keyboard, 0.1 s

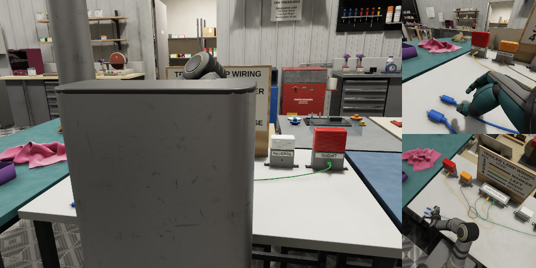R -342 417 830, -64 77 3, 5 0 100, 16, tips 13 19 105, 13 60 105, 5 36 62. Base. Camera 463, -1 29 96, 100 3 0

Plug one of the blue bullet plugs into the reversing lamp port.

> a9 f6 w2 x1 thumb 0 1 0 index 0 -2 0
